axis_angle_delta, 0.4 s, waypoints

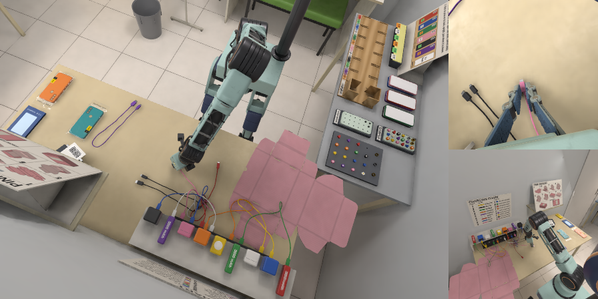R 511 -116 25, -5 -30 -95, -81 57 -13, 13. Base. Camera 819 102 1105, -38 -4 -92, -34 93 10

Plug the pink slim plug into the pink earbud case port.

position: 0.0 0.0 0.0; gripper: 0.0
base: 0.0 0.0 0.0
